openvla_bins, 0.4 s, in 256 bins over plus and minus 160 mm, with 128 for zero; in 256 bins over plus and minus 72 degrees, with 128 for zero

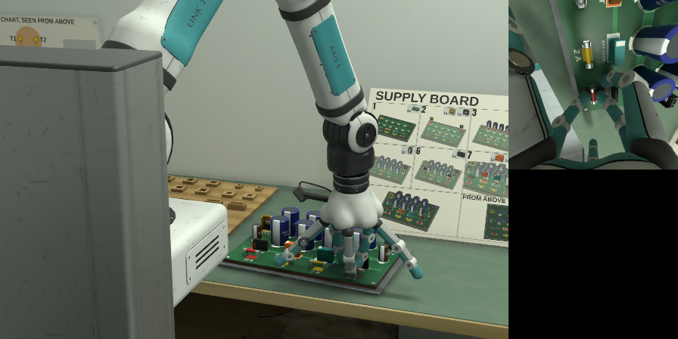R 169 165 1399, 6 92 40, 99 -9 6, 153, tips 0 -126 121, 29 -10 146, 7 8 149, -69 95 129, -11 -3 148. Base. Camera 607, -1 -96 -30

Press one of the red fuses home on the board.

128 128 128 128 128 128 252 128 128 128 128 128 128 129 131 129 128 128 128 126 127 128 128 128 128
